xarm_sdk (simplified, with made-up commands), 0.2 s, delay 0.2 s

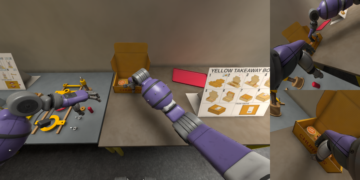R 595 10 838, 0 0 -100, 95 31 0, 28, tips 15 26 124, 21 69 126, 4 68 125, -12 69 121. L 412 223 915, 14 -14 -98, -68 70 -20, 85, tips 15 3 124, 21 -97 125, 4 -97 126, -12 -97 122. Base. Head -1 48. Camera 162 -1 1320, 66 -1 -75, -2 -100 0
right.set_servo_cartesian([594.6, 10.5, 838.0, 179.8, 0.0, 107.9])
right.set_gripper_position(244)
right.move_thumb(14.7, 25.9, 124.2)
right.move_index(20.6, 69.1, 125.7)
right.move_middle(4.2, 67.9, 125.3)
right.move_ring(-12.2, 68.8, 121.4)
left.set_servo_cartesian([411.8, 223.2, 915.2, -168.3, 0.2, -135.6])
left.set_gripper_position(751)
left.move_thumb(14.8, 2.9, 124.4)
left.move_index(21.4, -96.8, 125.4)
left.move_middle(3.5, -97.0, 125.8)
left.move_ring(-12.4, -96.9, 122.0)
base.move(0.0, 0.0, 0.0)
head.move(-1.1, 48.4)

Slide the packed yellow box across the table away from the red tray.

right.set_servo_cartesian([525.7, 4.2, 838.3, 180.3, -0.2, 108.6])
right.set_gripper_position(240)
right.move_thumb(14.7, 25.7, 124.3)
right.move_index(21.6, 67.1, 124.7)
right.move_ring(-12.3, 68.9, 121.1)
left.set_servo_cartesian([411.6, 223.2, 915.3, -168.3, 0.2, -135.6])
left.set_gripper_position(748)
left.move_thumb(14.8, 2.1, 124.4)
left.move_index(21.3, -97.0, 125.4)
left.move_middle(3.6, -97.1, 125.8)
left.move_ring(-12.4, -97.1, 122.0)
